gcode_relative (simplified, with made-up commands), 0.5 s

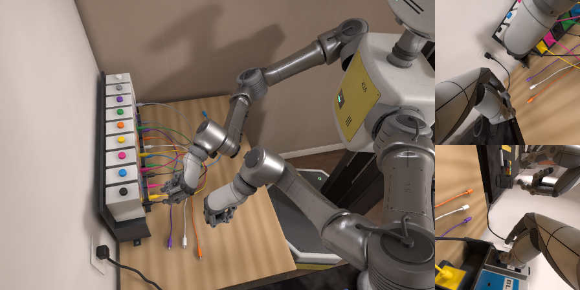R 704 290 181, 80 25 -54, -26 96 7, 12, tips 15 31 134, 16 71 136, 7 47 74, -11 43 67. L 538 370 196, -7 25 -97, -96 -27 0, 12, tips 15 -31 134, 16 -70 136, 6 -47 80, -11 -43 71. Base. Camera 568 691 966, -2 -61 -79, -100 -3 4

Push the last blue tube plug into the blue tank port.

T1 G91 G1 X-7.9 Y-77.3 Z-19.2 A4.5 B-1.3 C-10.4 S11.3
T1 M100 (middle) -0.4 -0.3 2.1
T1 M100 (ring) 0.0 0.1 2.4
T2 G91 G1 X0.0 Y0.0 Z0.0 A0.0 B0.0 C0.0 S11.4
